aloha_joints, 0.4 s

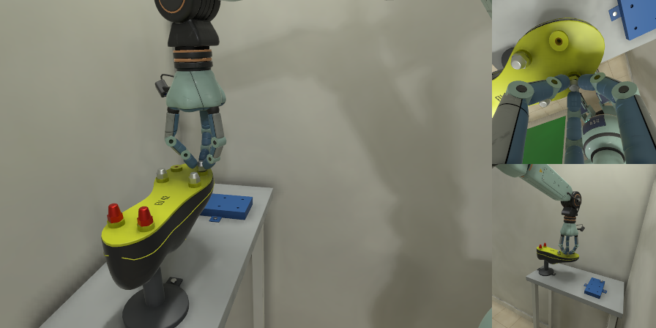R joints 23 16 82 5 71 133, 469 -190 186, 0 0 -100, -92 -40 0, 13, tips 0 -15 146, 12 7 146, -12 7 146. Torso joints 152. Base. Camera 349 329 368, 8 -94 -34, -100 -7 -3
[0.399, 0.281, 1.440, 0.080, 1.239, 2.313, 0.09, 0.000, -0.015, 0.146, 0.012, 0.007, 0.146, -0.012, 0.007, 0.146, 0.152, 0.000, 0.000, 0.000]

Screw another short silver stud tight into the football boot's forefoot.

[0.398, 0.281, 1.441, 0.079, 1.236, 1.349, 0.12, 0.000, -0.017, 0.146, 0.015, 0.008, 0.146, -0.015, 0.009, 0.146, 0.152, 0.000, 0.000, 0.000]
